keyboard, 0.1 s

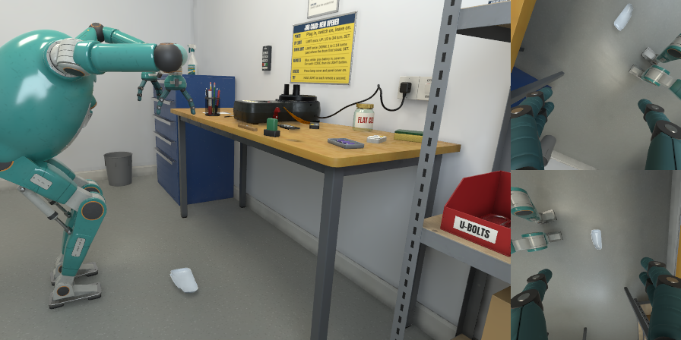R -333 130 1428, 0 100 0, 93 0 37, 126, tips 0 -73 145, 12 72 147, -12 72 146. L -551 98 1786, 0 100 1, -51 0 -86, 124, tips 0 71 145, 12 -70 146, -12 -70 147. Base. Camera 936, 1 26 97, 100 -3 0

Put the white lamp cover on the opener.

R> f10 L> a1 f9
